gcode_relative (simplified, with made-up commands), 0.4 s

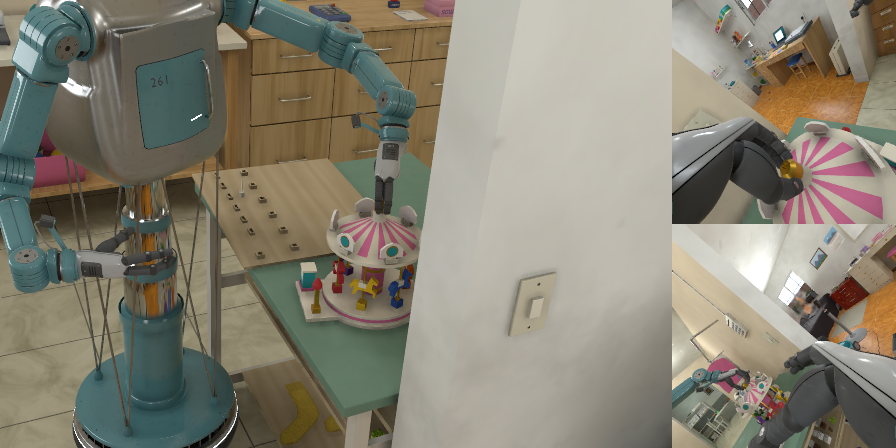R 348 -285 242, 6 100 6, 100 -5 -2, 96, tips 15 -12 123, 21 106 124, 4 106 125. L 591 160 253, 0 1 -100, -58 82 1, 26, tips 16 -25 125, 21 -66 125, 4 -66 125. Base. Camera 1417 -1162 1084, -50 71 -50, 79 61 7

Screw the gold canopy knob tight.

T2 G91 G1 X0.6 Y-0.8 Z-0.4 A-0.1 B0.1 C31.8 S30.2
T2 M100 (thumb) 0.3 1.3 -0.5
T2 M100 (index) -0.2 -1.2 0.0
